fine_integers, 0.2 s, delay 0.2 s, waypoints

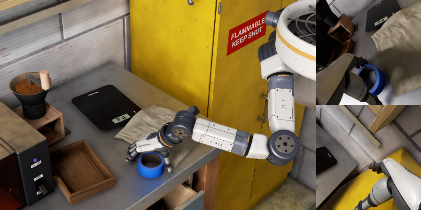R 462 80 357, 0 0 -100, 100 0 0, 96, tips 15 -12 123, 21 106 124, 4 106 125, -13 107 122, -28 104 102. L 285 469 24, 0 0 -100, -100 -7 0, 96, tips 15 12 123, 21 -106 124, 4 -106 125, -13 -107 122, -28 -104 102. Camera -358 1417 1081, 44 -67 -59, -83 -56 1
46205,7962,35663,-22226,-22201,-3,9600,1492,-1201,12307,2112,10562,12425,393,10631,12533,-1256,10666,12164,-2816,10434,10224,28476,46909,2360,22942,-21395,21,9600,1504,1199,12308,2111,-10567,12423,396,-10621,12529,-1255,-10690,12154,-2815,-10437,10222

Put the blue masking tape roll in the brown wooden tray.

46208,7955,35663,-22226,-22200,-3,9600,1492,-1200,12307,2112,10562,12425,393,10631,12533,-1256,10666,12164,-2816,10434,10224,28477,46896,2415,22853,-21496,24,9192,1511,522,12426,2107,-9785,12554,396,-10121,12530,-1253,-10097,12158,-2815,-10137,10422
